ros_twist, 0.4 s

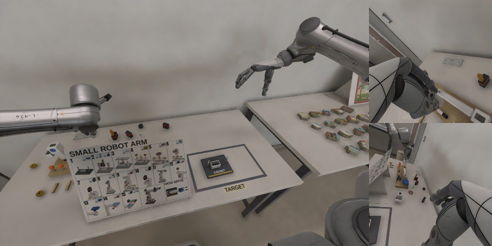R 619 -429 353, -9 25 -96, 49 85 17, 104, tips 9 -10 133, 25 112 135, 6 113 135, -11 113 131. L 633 311 216, 2 4 -100, -48 -87 -4, 9, tips 16 -37 134, 25 -65 136, 6 -61 135, -11 -47 60. Base. Camera 138 -18 636, 74 -15 -66, -20 -98 0

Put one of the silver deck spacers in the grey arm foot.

right_twist: {linear: {x: 0.000, y: -0.001, z: -0.001}, angular: {x: 0.00, y: 0.00, z: 0.00}}
right_gripper: {position: 0.104}
right_thumb: {thumb_x: 0.000, thumb_y: 0.000, thumb_z: 0.000}
right_index: {index_x: 0.000, index_y: 0.000, index_z: 0.000}
right_middle: {middle_x: 0.000, middle_y: 0.000, middle_z: 0.000}
right_ring: {ring_x: 0.000, ring_y: 0.000, ring_z: 0.000}
left_twist: {linear: {x: -0.006, y: -0.237, z: 0.052}, angular: {x: 0.00, y: 0.01, z: -0.56}}
left_gripper: {position: 0.000}
left_thumb: {thumb_x: 0.000, thumb_y: 0.000, thumb_z: 0.000}
left_index: {index_x: 0.000, index_y: 0.000, index_z: 0.000}
left_middle: {middle_x: 0.000, middle_y: 0.000, middle_z: 0.000}
left_ring: {ring_x: 0.000, ring_y: 0.000, ring_z: 0.000}
cmd_vel: {linear: {x: 0.000, y: 0.000}, angular: {z: 0.000}}
